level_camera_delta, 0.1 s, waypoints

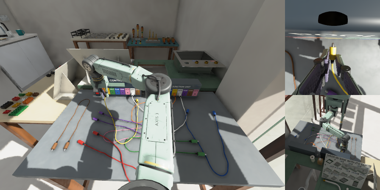R -251 462 566, 0 98 18, 100 0 -1, 13. Base. Camera 516, 0 63 78, 100 0 0

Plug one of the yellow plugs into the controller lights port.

R501500509500500500487 B500500500
